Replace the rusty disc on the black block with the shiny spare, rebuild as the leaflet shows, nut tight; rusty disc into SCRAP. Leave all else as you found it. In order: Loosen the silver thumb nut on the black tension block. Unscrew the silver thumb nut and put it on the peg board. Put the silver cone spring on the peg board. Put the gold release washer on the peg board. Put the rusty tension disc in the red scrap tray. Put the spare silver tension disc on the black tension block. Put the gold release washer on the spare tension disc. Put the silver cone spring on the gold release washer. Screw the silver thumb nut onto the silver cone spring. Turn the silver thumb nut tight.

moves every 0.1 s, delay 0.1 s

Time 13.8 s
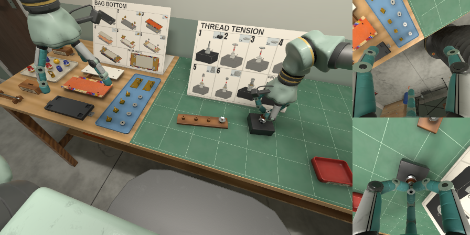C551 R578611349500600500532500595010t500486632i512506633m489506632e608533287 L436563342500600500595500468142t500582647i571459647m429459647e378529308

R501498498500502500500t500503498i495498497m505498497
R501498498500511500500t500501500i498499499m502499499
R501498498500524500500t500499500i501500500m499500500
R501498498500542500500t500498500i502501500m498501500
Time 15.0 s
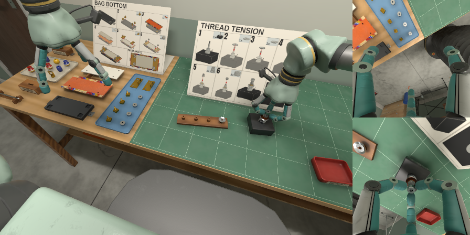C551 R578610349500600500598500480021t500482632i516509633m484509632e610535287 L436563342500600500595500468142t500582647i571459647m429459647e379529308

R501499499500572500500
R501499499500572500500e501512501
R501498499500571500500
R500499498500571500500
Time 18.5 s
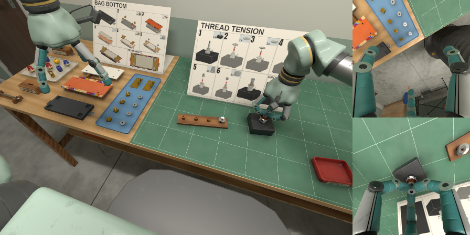C551 R578610349500600500461500592011t500487631i512506632m488507632e612552286 L436563342500600500595500468142t500582647i571459647m429459647e379529308

R501498499500458500500
R501498499500444500500
R501498499500434500500
R501498499500431500500
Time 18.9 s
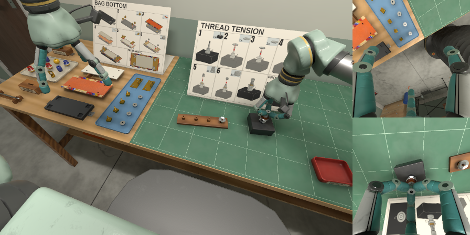C551 R578610349500600500430500572011t500487631i511507632m488507632e612550286 L436563342500600500595500468142t500582647i571459647m429459647e379529308

R500498498500429501500
R500498498500429501500
R500498498500429501500
R500498498500429500500
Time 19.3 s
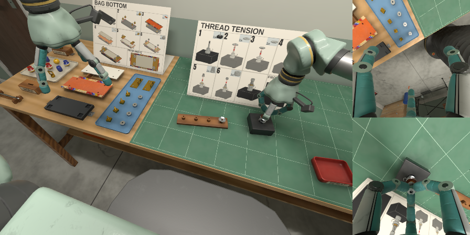C551 R578610349500600500400500502010t500487632i511506632m487506632e612546287 L436563342500600500595500468142t500582647i571459647m429459647e379529308

R500498498501429500500
R500498498501428500500
R500498498500428500500
R500498498500428500500
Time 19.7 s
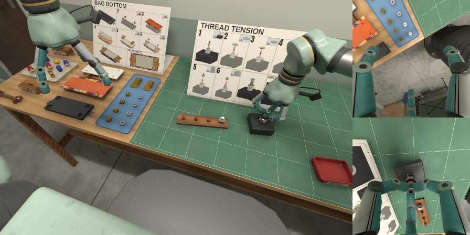C551 R578610349500600500428500430011t500487632i511506632m487506632e611543286 L436563342500600500595500468142t500582647i571459647m429459647e378529308

R500498498500429500500
R500498498500429500500
R500498498500429500500
R500498498500429500500
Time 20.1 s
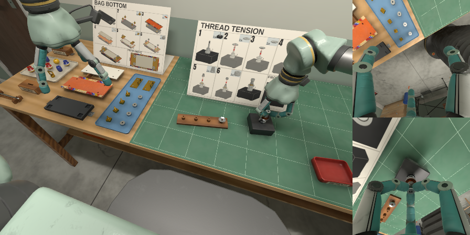C551 R578610349500600500500500400011t500486632i511506632m487506632e611539287 L435563342500600500595500468142t500582647i571459647m429459647e378529308

R500498498500429501500
R500498498500428501500
R500498497500428500500
R500498497500428500500
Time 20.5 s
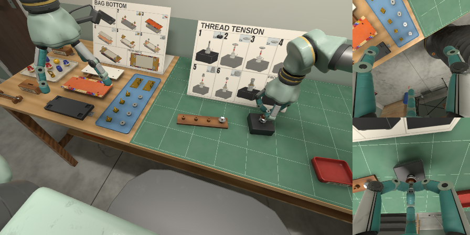C551 R578610349500600500571500429011t500486632i511506632m488506632e610537287 L435563342500600500595500468142t500582647i571459647m429459647e378529308

R500498497500429500500
R500498497500429500500
R501498497500429500500
R501498497500429500500
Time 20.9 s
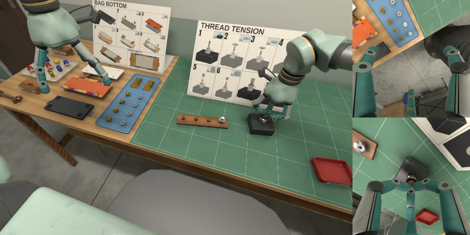C551 R578610349500600500600500501011t500486632i512506632m488506632e609535287 L435563341500600500595500468142t500582647i571459647m429459647e378529308

R501498498500429500500
R501498498500431501500
R501498498500439500500
R501498498500452500500
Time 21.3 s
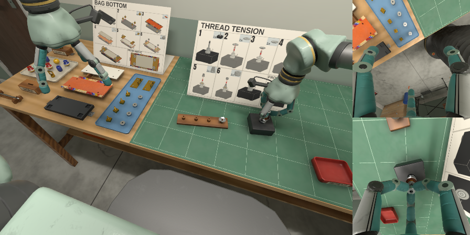C551 R578610349500600500569500572011t500487632i512506633m488506632e609533287 L436563341500600500595500468142t500582647i571459647m429459647e379529308

R501498498500470500500
hold
R501498498500494500500
hold
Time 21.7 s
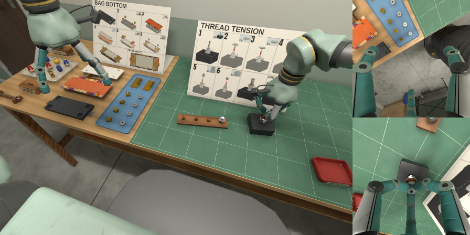C551 R578610349500600500533500594011t500487632i512506633m488506632e609532287 L436563342500600500595500468142t500582647i571459647m429459647e379529308

hold
hold
R501498498500512500500t500502499i497498497m503499498
R501498498500525500500t500499500i499500500m501500500
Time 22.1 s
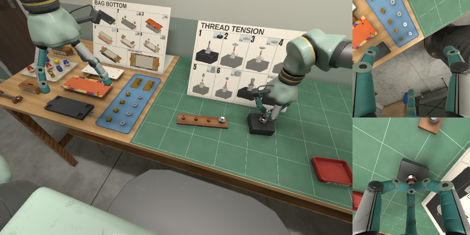C551 R578610349500600500531500595011t500487632i512506633m488506632e608532287 L436563342500600500595500468142t500582647i571459647m429459647e379529308

R501498498500543500500t500498500i501501500m499501500
R501498498501557500500t500497500i502501500m498501500
R501499498501566500500t500497499i502502499m497501499
R501499498500570500500t500498500
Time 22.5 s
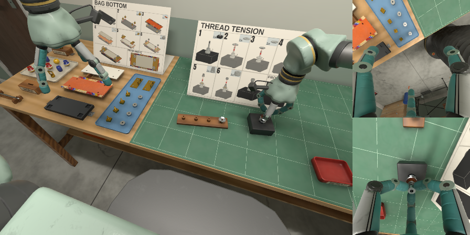C551 R578610349500600500564500577015t500485632i514507633m487508632e609533287 L436563342500600500595500468142t500582647i571459647m429459647e379529308

R501499498500571500500
R500499499500571500500
R500499499500571500500
R500499499500572500500i501500500
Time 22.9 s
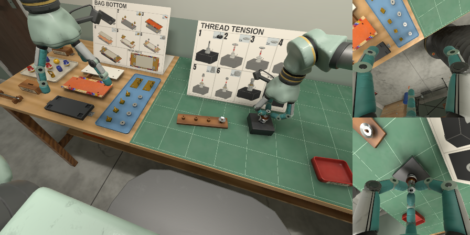C551 R578610349500600500600500510019t500483632i515509632m485508632e609534287 L436563342500600500595500468142t500582647i571459647m429459647e379529308

R501499499500572500500t500499501m500500501
R501499499500572500500m500501501e501511501
R501499498500571500500
R500499498500571500500
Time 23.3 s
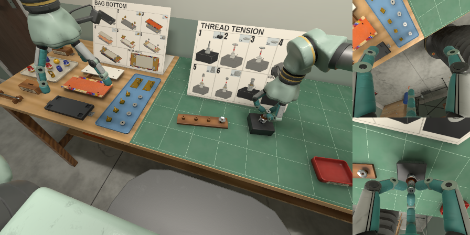C551 R578610349500600500576500435020t500482632i516509632m484509632e610536287 L436563342500600500595500468142t500582647i571459647m429459647e379529308

R500499498500571499500
R500499498500571500500
R500499499500571500500
R500498499500571500500
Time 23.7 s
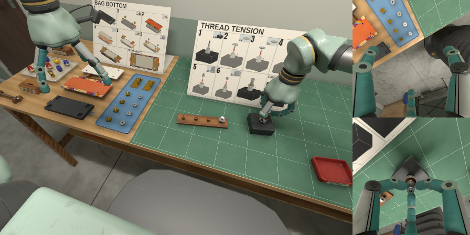C551 R578610349500600500508500400020t500482633i516509632m485509632e611539287 L436563342500600500595500468142t500582647i571459647m429459647e379529308

R500499499500572500500
R501499498500572500500
R501499499500572500500
R501499498500571500500
